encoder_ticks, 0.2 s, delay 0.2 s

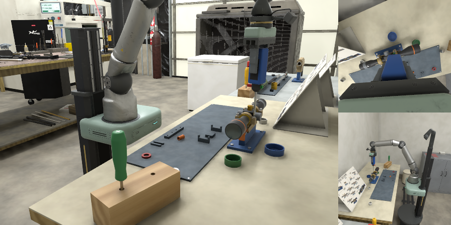R joints 15 27 22 73 -10 82 22, 601 0 259, 0 0 -100, -26 -97 0, 42. Torso joints 470. Base. Camera 785 -859 378, -48 82 -30, 87 50 -2
2213,2357,2301,2879,1933,2977,2296,42,470,0,0,2048

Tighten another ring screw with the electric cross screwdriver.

2212,2361,2301,2880,1932,2974,2297,1,470,0,0,2048
